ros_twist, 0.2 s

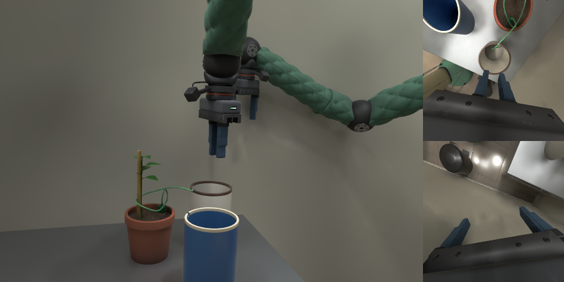R 813 85 1135, 0 0 -100, 0 100 0, 110. L 673 388 1085, 0 0 -100, 94 -33 0, 22. Camera 198 992 1248, 62 -76 -18, -77 -64 5

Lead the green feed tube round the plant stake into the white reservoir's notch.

finished: true
